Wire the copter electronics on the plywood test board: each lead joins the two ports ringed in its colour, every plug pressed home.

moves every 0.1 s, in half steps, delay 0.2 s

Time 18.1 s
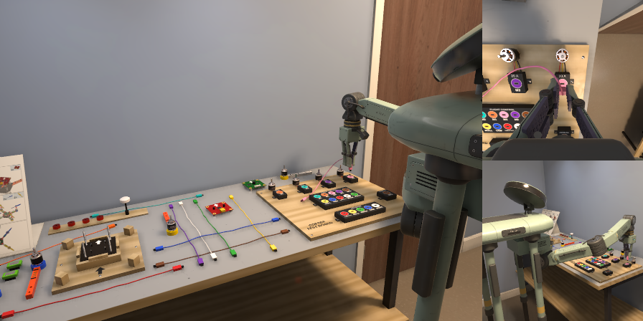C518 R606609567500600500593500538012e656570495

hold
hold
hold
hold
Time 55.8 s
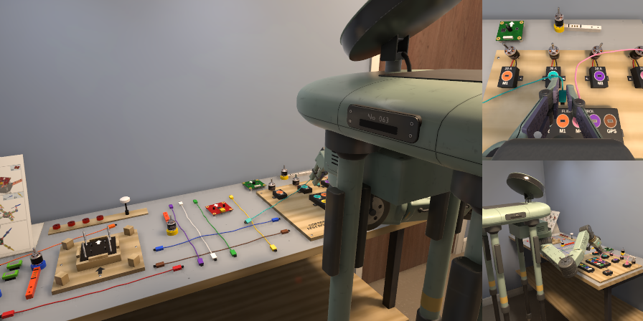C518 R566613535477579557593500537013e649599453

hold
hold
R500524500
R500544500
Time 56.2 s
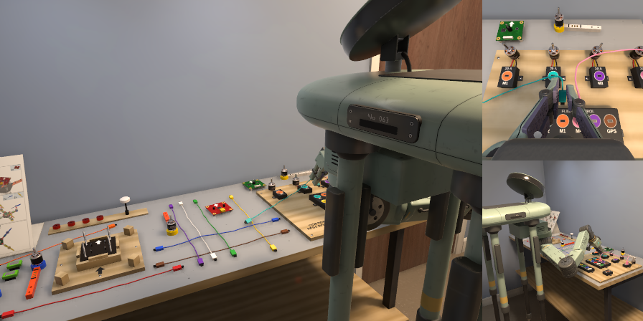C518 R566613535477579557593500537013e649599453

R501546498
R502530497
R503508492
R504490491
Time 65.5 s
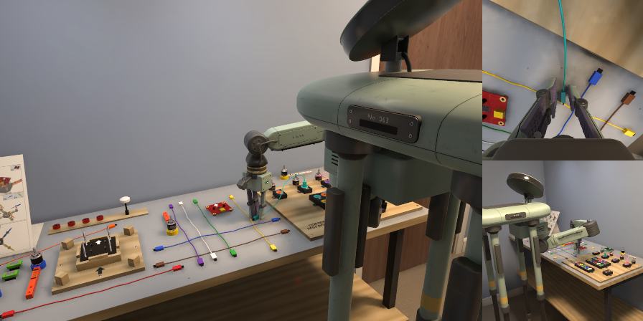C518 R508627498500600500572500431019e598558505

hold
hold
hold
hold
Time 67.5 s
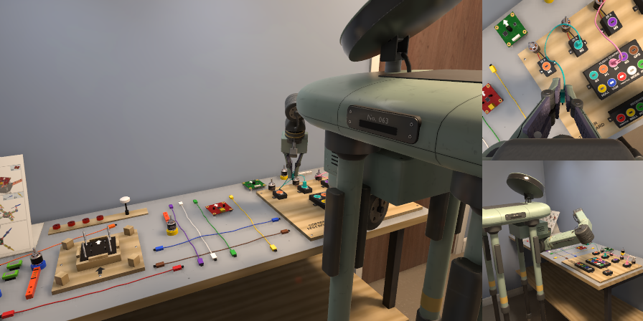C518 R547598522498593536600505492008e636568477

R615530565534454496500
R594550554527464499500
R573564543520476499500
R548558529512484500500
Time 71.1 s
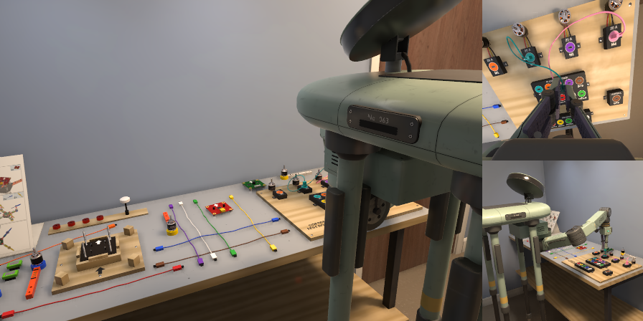C518 R577597534500600500600500499007e637554469

R464506464499602502500e496476488
R464508464499602502500e500500500
R467512466499596502500e499502502
R476532475500570500500e501502498
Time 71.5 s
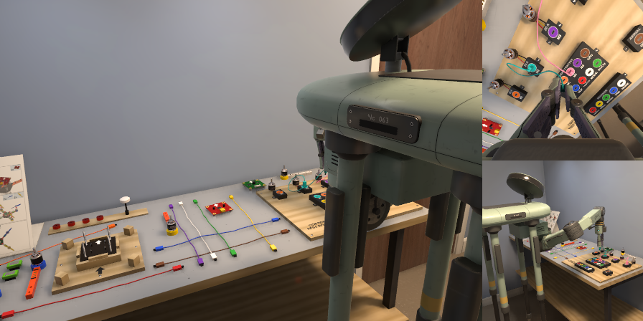C518 R570597527500600500574500432007e636549467

R487548487500540500500
R496552495
R498546499499506502500
R500526500
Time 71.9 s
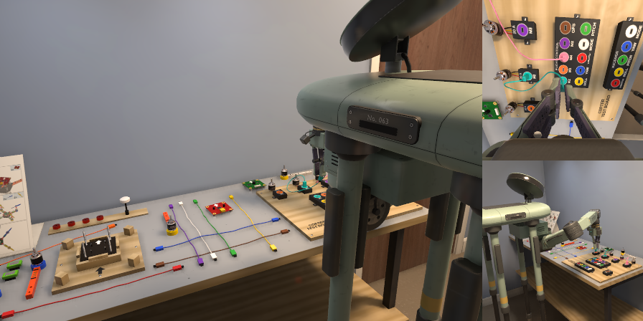C518 R566604522500600500538500407007e637551467

R500512500
hold
R500502500
R500502500
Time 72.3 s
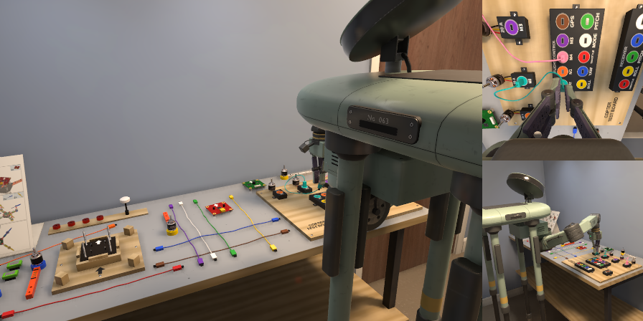C518 R566609522500600500537500407007e637552467

hold
hold
hold
R500510500507500486500e490498515
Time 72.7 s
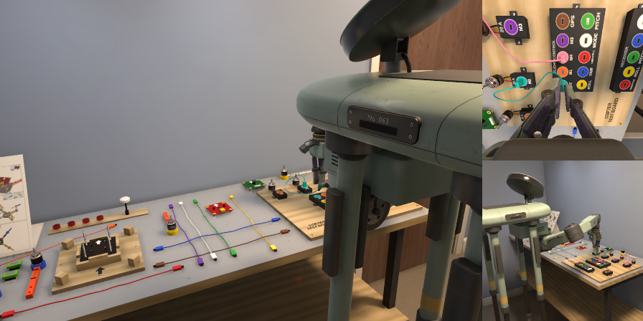C518 R566610522500600500537500407007e637552467

R500518500511500472500e479496532
R498520499512498470500e474488533
R498514499508500477500e477482524
R501508498505500484500
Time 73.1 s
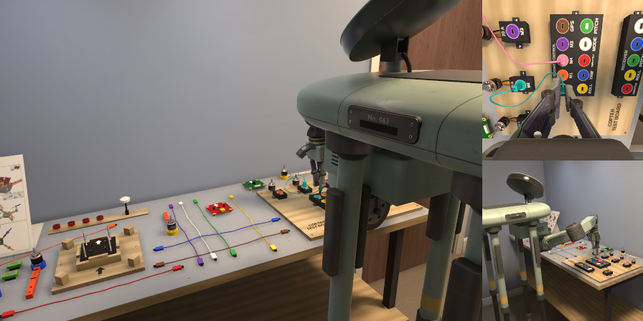C518 R565612522514599506537500407007e634552472

R500504500
R500502500
hold
hold
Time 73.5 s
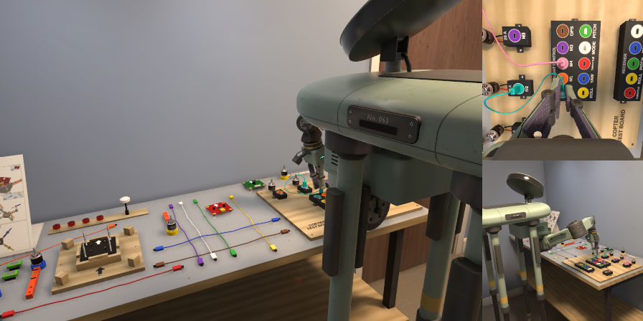C518 R566614522521597508537500407007e632549474

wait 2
R486502493499500502500
R473506490498500506500
R479508491
R497508498
R504508501
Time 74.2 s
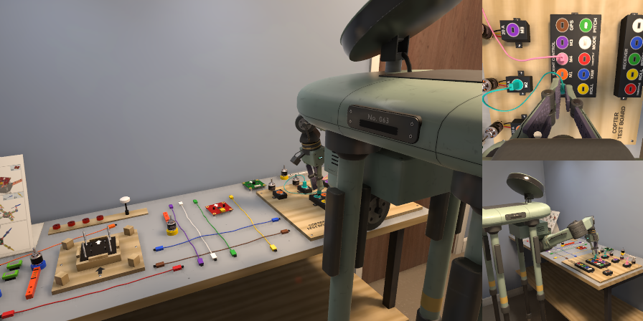C518 R562614521519598508537500407007e631550475

R506510502
R503516502
R502520501
R500524500
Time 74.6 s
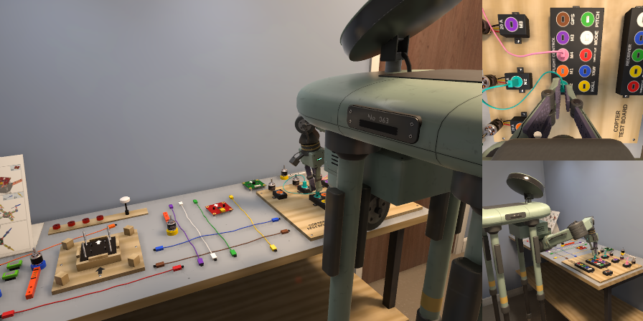C518 R562615521518598508538501407007e632551475

R503528499
R503524499
hold
hold
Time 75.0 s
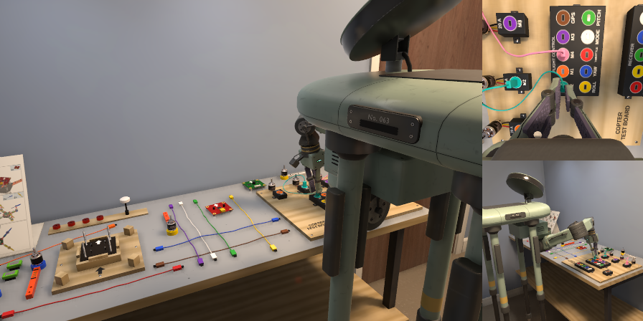C518 R562616521519598509537501407007e631551475

R502512501
R500500500
R500496500
R500494500
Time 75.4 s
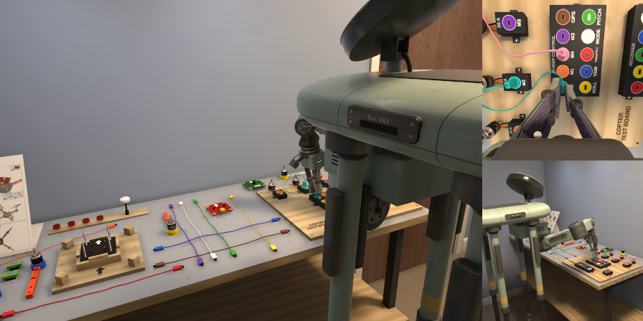C518 R562617521519598508537500407007e631551476

hold
hold
R500500500
hold
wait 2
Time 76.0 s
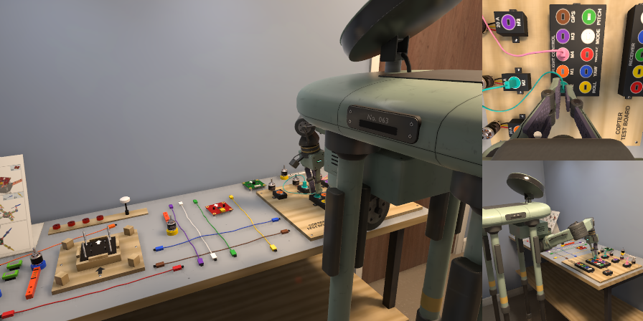C518 R562617521518598508537500407007e631551475

R500500500500500500508
hold
hold
hold
hold
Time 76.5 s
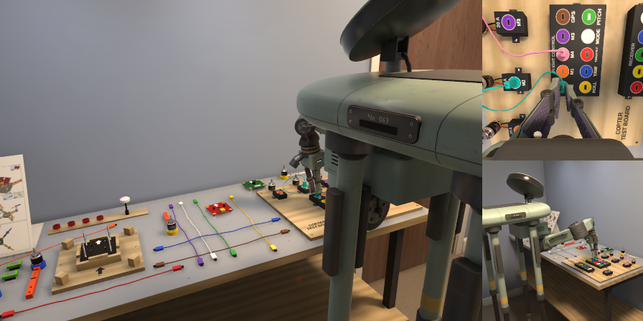C518 R562617521518598508537500407015e631551475

hold
R500480500500500500504
R498458499
R496430499500502500500
R487418498502508501500e490494508
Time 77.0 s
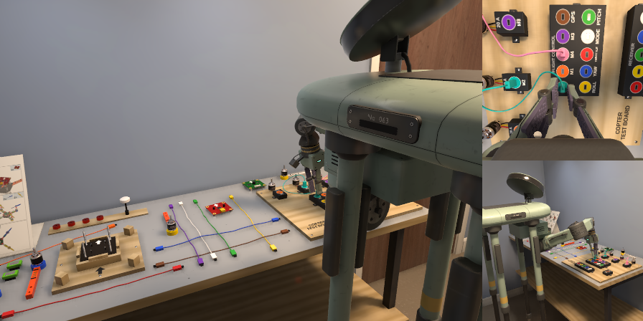C518 R562614521518598508537500407018e631549475

R462424497504522505500e477494524
R432444491505536508500
R404468490508550510500e442480553
R387484486510560511500e434492564
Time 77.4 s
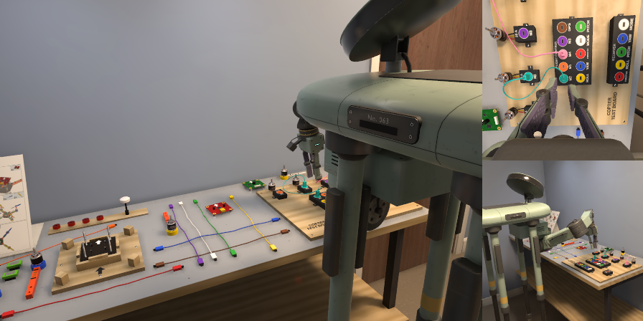C518 R554598520516598507524503403019e626546478

R380492486510566514500e424504572
R377492487507566514500e419508569
R376492486506568516500e414506563
R382492487506566516500e413504553
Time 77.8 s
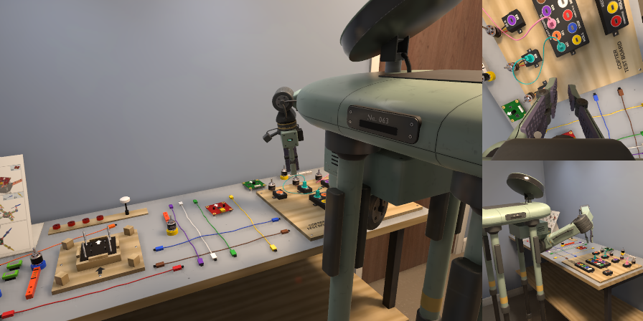C518 R534595517512599508485510402019e611545492

R383490486507566514500e409502548
R378490485505566515500e403514549
R376492486503568517500e401504538
R379492488503566517500e402504529
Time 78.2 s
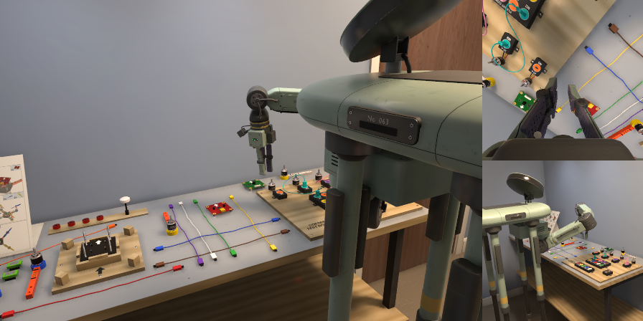C518 R509593514506599508441510420019e591546503

R382490487502566516500e399504523
R380490486500566514500e398504514
R380492486500566514500e397512512
R377490487499568516500e395508503
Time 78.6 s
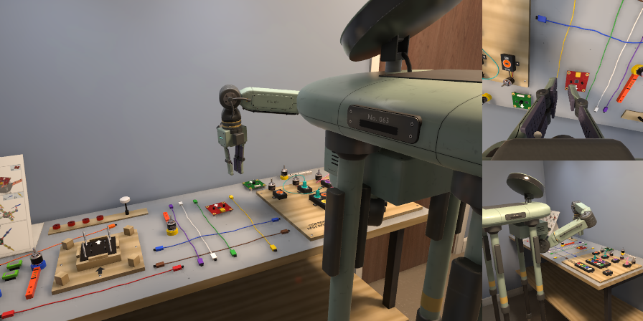C518 R484591511500600508410503456019e570547507

R377492487499568516500e400498492
R379490488499568516500e401506488
R382490487496566517500e399518487
R381492489495566516500e400514478
